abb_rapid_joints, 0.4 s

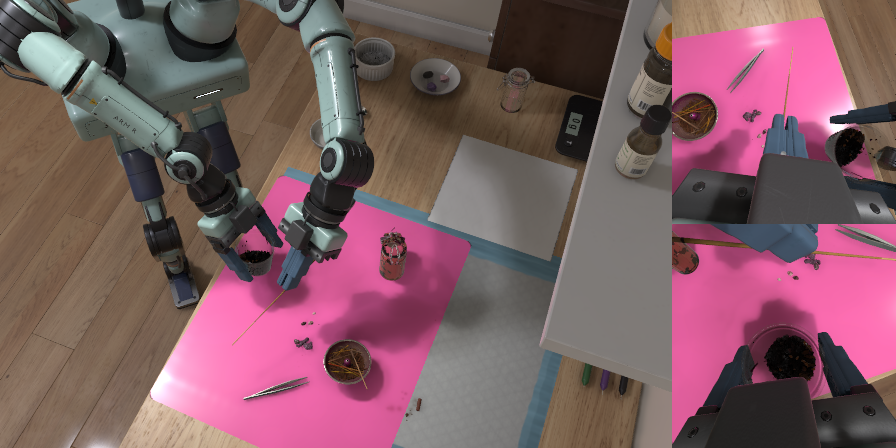R joints -14 41 11 95 -64 21 38, 485 43 76, 46 28 -84, 52 -86 0, 73. L joints 8 51 25 54 -7 54 -69, 573 67 125, 25 -56 -79, -93 -36 -4, 2. Torso joints 271. Camera 1136 -90 1177, -50 21 -84, 40 92 0
T_ROB_R: MoveAbsJ [-14.2,41.1,11.3,94.8,-64.4,21.5,38.1], vmax, fine, tool0;
T_ROB_R: g_MoveTo 73.4;
T_ROB_L: MoveAbsJ [7.8,51.2,25.3,54.1,-6.6,53.6,-69.3], vmax, fine, tool0;
T_ROB_L: g_MoveTo 2.5;
Set_torso [271.0];

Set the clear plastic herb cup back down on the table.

T_ROB_R: MoveAbsJ [-18.5,39.5,13.4,99.3,-64.9,21.7,37.3], vmax, fine, tool0;
T_ROB_R: g_MoveTo 71.6;
T_ROB_L: MoveAbsJ [2.8,39.6,20.5,52.8,-15.3,77.5,-71.6], vmax, fine, tool0;
T_ROB_L: g_MoveTo 4.9;
